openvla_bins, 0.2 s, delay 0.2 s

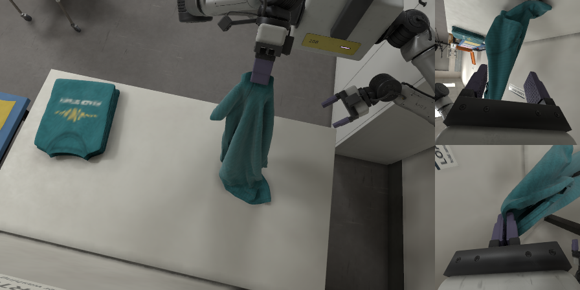R 93 -147 594, -19 92 35, 11 -34 94, 3. L 384 -104 916, -81 44 38, 34 89 -31, 70. Base. Camera 1138, 3 -34 -94

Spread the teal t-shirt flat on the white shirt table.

128 128 128 128 128 128 0 128 128 128 128 128 128 191 128 128 128
